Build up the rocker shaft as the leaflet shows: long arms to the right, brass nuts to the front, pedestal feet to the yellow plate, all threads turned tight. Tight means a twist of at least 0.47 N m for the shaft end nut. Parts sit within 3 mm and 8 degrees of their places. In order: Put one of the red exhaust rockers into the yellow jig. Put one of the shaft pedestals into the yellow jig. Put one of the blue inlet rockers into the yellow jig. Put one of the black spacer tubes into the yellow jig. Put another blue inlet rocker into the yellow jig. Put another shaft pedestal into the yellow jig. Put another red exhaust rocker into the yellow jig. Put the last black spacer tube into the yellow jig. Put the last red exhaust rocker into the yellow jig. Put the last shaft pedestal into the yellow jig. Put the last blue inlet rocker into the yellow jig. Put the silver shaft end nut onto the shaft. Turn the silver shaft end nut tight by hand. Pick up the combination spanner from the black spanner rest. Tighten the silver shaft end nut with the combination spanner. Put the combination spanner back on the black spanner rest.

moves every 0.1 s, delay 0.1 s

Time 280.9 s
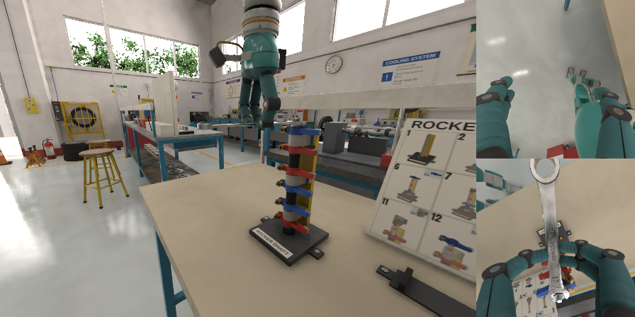C515 R508504331499600504475496597012t500482630i512511630m488512630e562450278 L408481272499600500600501508126t500575645i512426647m488426647e362441216 E505515

R501500501501497500500
R501499498502495501500
R502499497502494502500
R502499497501493502500
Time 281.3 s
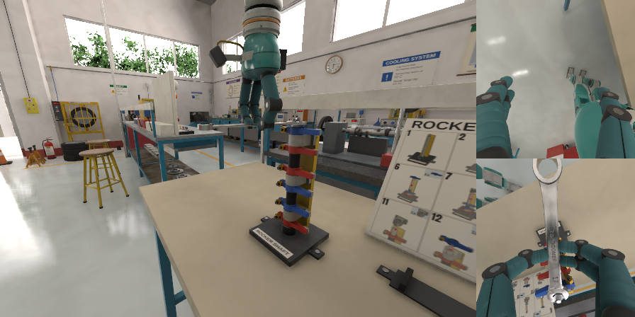C515 R508504330498600505470494595012t500483629i512512630m488512630e565449277 L408481272500600500600501508126t500575645i512426647m488426647e362441216 E505515

hold
hold
R501500500
hold
hold
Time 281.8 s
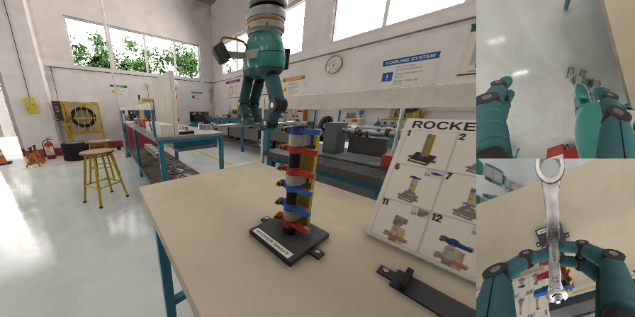C515 R508504329496600506466493594012t500483629i512512630m488512630e566450277 L407481272500600500600501508126t500575645i512426647m488426647e362441216 E505515

R499499499
R497499497
R495499496
R494500496
R494500496
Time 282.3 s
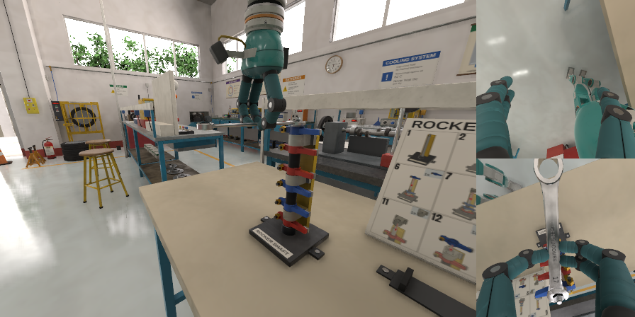C515 R508503328497600506466493594012t500483629i512512630m488512630e566449277 L408481272499600500600501508126t500575645i512426647m488426647e362441216 E505515

R495499497
R495499497
R495500496
R494500496
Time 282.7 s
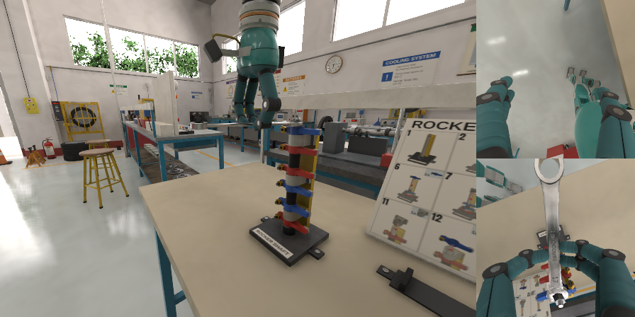C515 R505503327497600506466493594012t500483629i512512630m488512630e565449277 L408481272499600500600501508126t500575645i512426647m488426647e362441216 E505515

R495499497
R496500497
R497500498
hold
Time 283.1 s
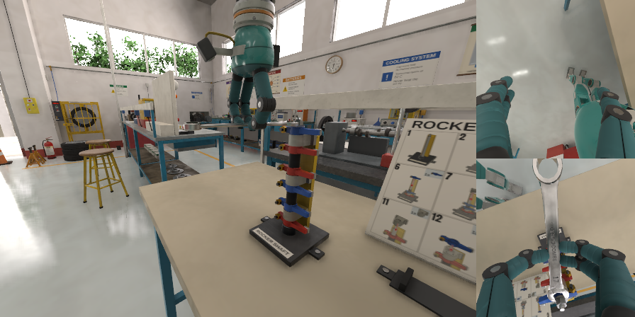C515 R503504325497600506466493594012t500483629i512512630m488512630e564449277 L408481272499600500600501508126t500575645i512426647m488426647e362441216 E505515

hold
R497499497
R495498495
R495498495
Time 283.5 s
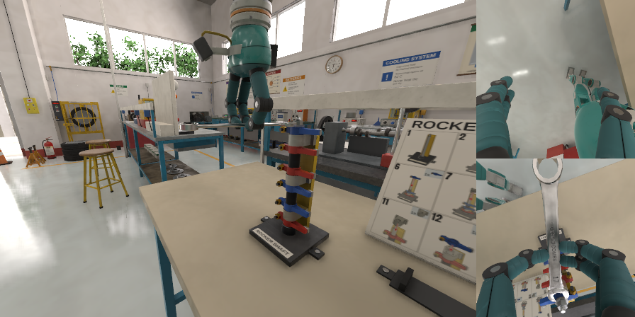C515 R502503324497600506466493594012t500483629i512512630m488512630e564449277 L408481272499600500600501508126t500575645i512426647m488426647e362441216 E505515

R497500497
R499501497
R501502495
R506508488500503500500
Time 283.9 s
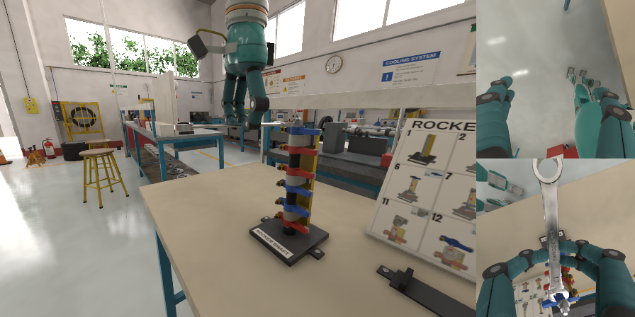C515 R501504322497600506466493594012t500483629i512512630m488512630e564449277 L408481272499600500600501508126t500575645i512426647m488426647e362441216 E505515

R511516480500506500500e522501497
R517524473500510501500e529502495
R522527469499515501500
R525527470498517501500
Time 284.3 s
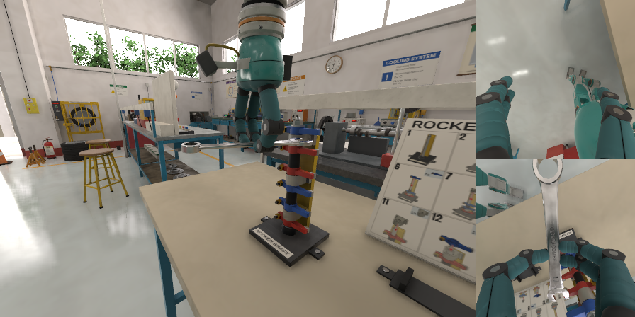C515 R507512313497600506477493597012t500483629i512512630m488512630e572450276 L407481272500600500600500508126t500575645i512426647m488426647e362441216 E505515

R526527473498518501500
R528525477498519501500
R531524481498520501500
R535523485498521500500
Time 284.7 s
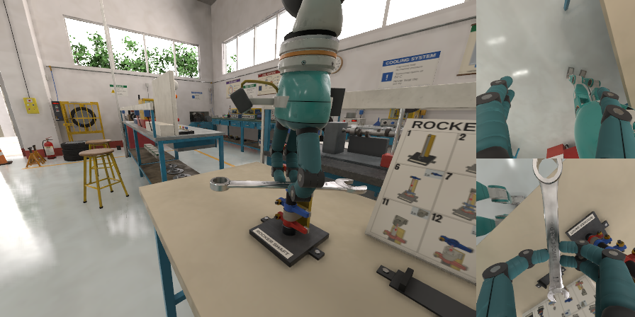C515 R520525301497600505509496599012t500483629i512512630m488512630e590454271 L407481272500600500600500508126t500575645i512426647m488426647e362441216 E505515

R537522488498522500500e530505486
R540522490498523500500e531505483
R543521493498523500500e531507481
R544519496498523500500e530506479
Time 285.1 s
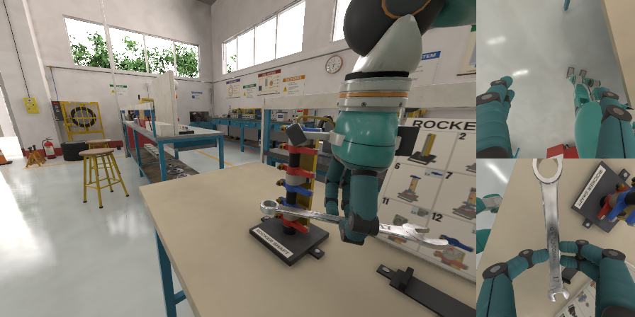C515 R538534297498600503542498591012t500483629i512512630m488512630e603457263 L407481272500600500600500508126t500575645i512426647m488426647e362441216 E505515

R546521498498523500500e528507478
R546520499499521500500e526506477
R547520499499520499500e524506477
R545522499499518499500e521507479
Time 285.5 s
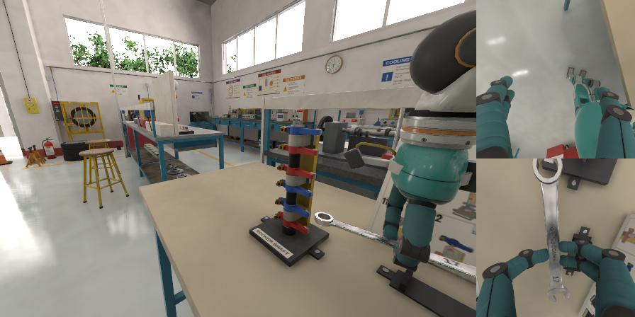C515 R558544296499600501570500572012t500483629i512512630m488512630e615460254 L408481272500600500600500508126t500575645i512426647m488426647e362441216 E505515

R543521499499516500500e518506480
R538522500500511500500t500510495i500494497e514507483
R530521500500507500500e510507488
R518516499
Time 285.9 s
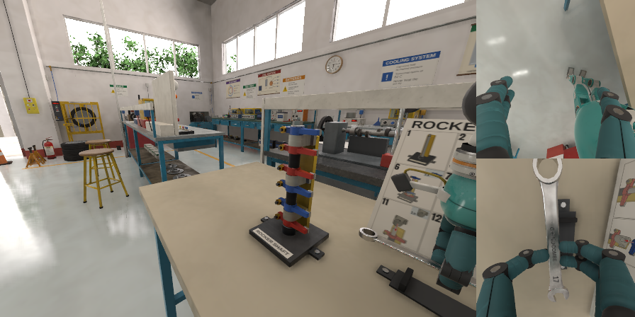C515 R574553296499600500581501558012t500483629i512512630m488513631e621464246 L408481272500600500600501508126t500575645i512426647m488426647e362441216 E505515

R508511499
R502509501
R500512500
R499511500
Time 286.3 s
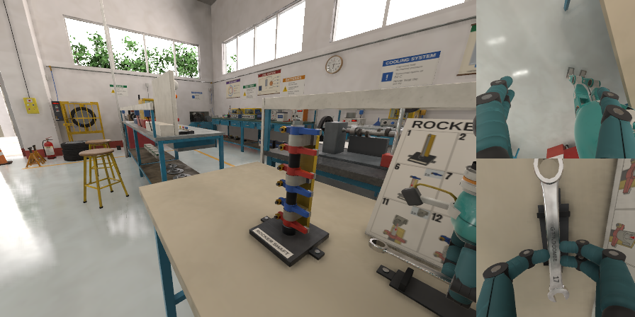C515 R577558295499600500582501557012t500484629i512513631m488513631e621466247 L407481272499600500600501508126t500575645i512426647m488426647e362441216 E505515

R500508500
hold
hold
hold
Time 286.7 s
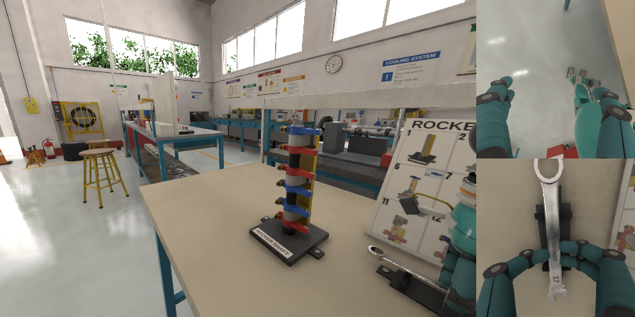C515 R577561295499600500582501558012t500484629i512513631m488513631e621467247 L407481272499600500600501508126t500575645i512426647m488426647e362441216 E505515

R500501500
R500503500
R499505500
R499505500
R500504500
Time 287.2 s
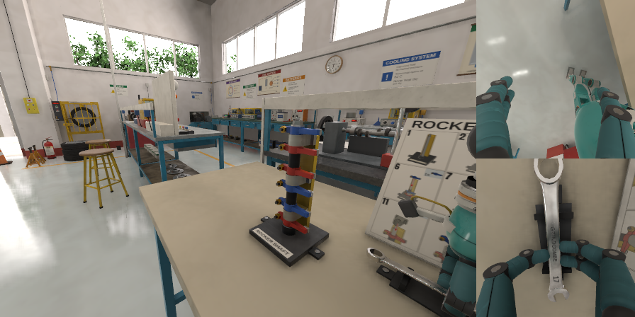C515 R576563295499600500582501558012t500484629i512513631m488513631e620468247 L408481272499600500600501508126t500575645i512426647m488426647e362441216 E505515

R500502500
R500502500
R500502500
R500502500
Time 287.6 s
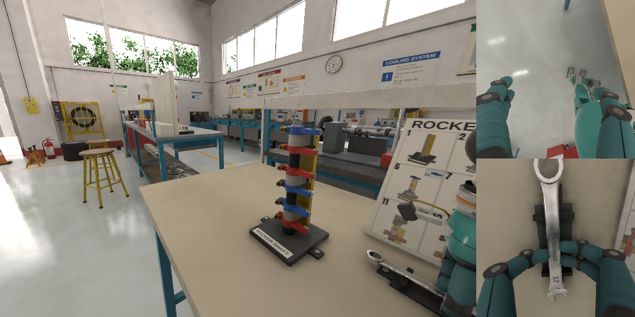C515 R576564296499600500582501558012t500484629i512513630m488513631e620469248 L407481272499600500600501508126t500575645i512426647m488426647e362441216 E505515

R500500500
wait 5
Rt500505497i500496498m500496498
Rt500501500i500499500m500499500
Rt500499500i500501500m500501500
Rt500497500i500503500m500503500
Rt500496500i500504500m500504500
Rt500493500i500509500m500508500
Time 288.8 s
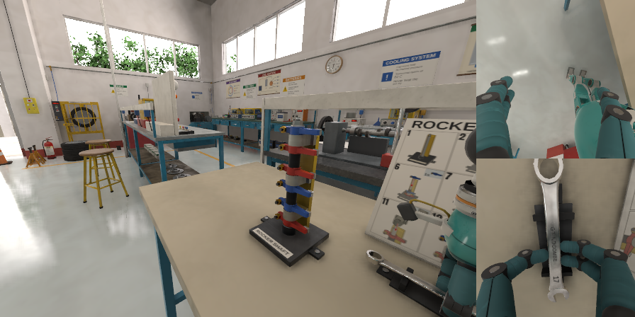C515 R576563296499600500582501558018t500481629i512515631m488515631e620469248 L407481272499600500600501508126t500575645i512426647m488426647e362441216 E505515

Rm500508500
Rt500497500
hold
Rm500501500
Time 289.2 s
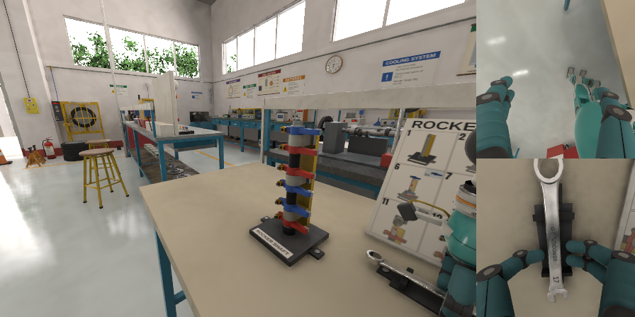C515 R576563296499600500582501558030t500476629i512523631m488523631e620469248 L407481272499600500600501508126t500575645i512426647m488426647e362441216 E505515

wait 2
R500498500
R500493500
R500483500
R500472500
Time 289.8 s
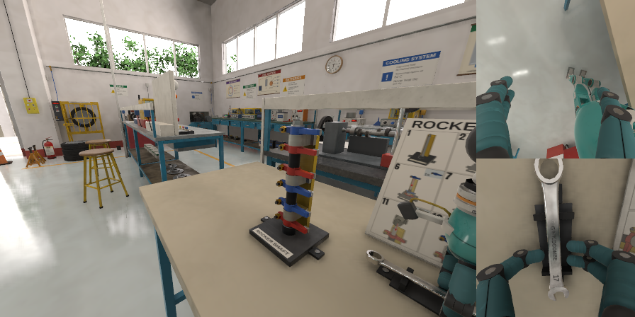C515 R576561295499600500582501558030t500476629i512523631m488523631e621467247 L408481272499600500600501508126t500575645i512426647m488426647e362441216 E505515

R500463500
R500458500
R500458501
R500464500
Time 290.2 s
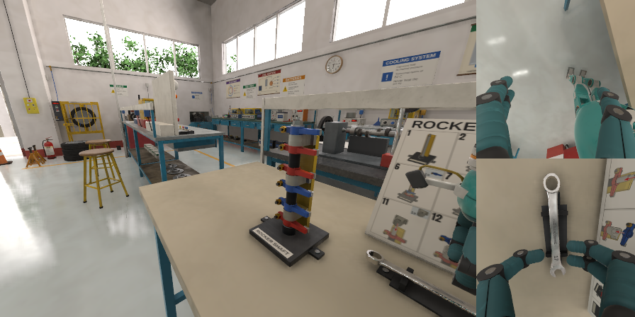C515 R576547295499600500582501558030t500476629i512523631m488523631e623461244 L407481272499600500600501508126t500575645i512426647m488426647e362441216 E505515

R500472500
R500482500499500500500
R500491500e499493500
R500496500
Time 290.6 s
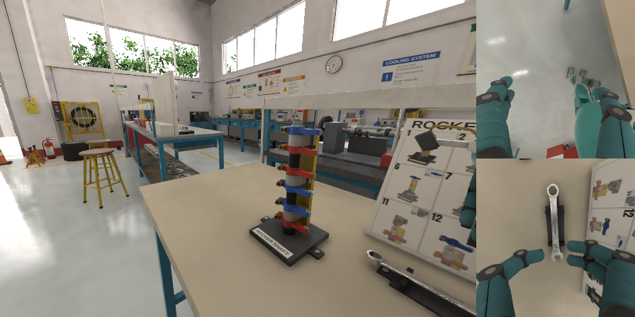C515 R576534295499600500582501558030t500476629i512523631m488523631e623455241 L407481272499600500600501508126t500575645i512426647m488426647e362441216 E505515

hold
hold
hold
hold
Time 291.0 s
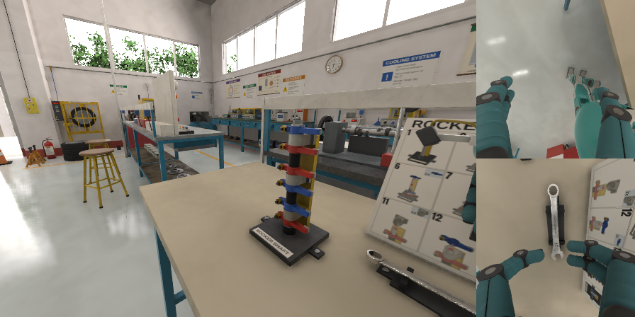C515 R576533295499600500582501558030t500476629i512523631m488523631e623454241 L407481272499600500600501508126t500575645i512426647m488426647e362441216 E505515

hold
hold
hold
hold
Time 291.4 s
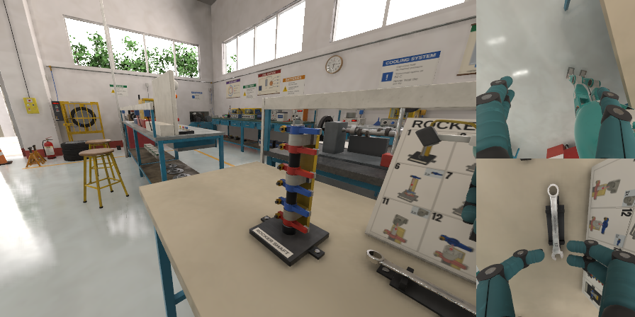C515 R576533295499600499582501558030t500476629i512523631m488523631e623454241 L407481272499600500600501508126t500575645i512426647m488426647e362441216 E505515

hold
hold
hold
hold
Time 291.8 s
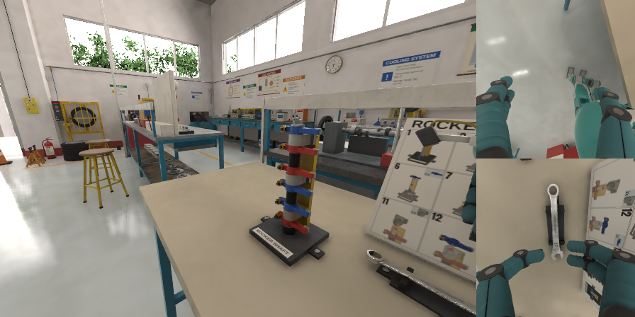C515 R576533295499600499582501558030t500476629i512523631m488523631e623454241 L407481272499600500600501508126t500575645i512426647m488426647e362441216 E505515

done
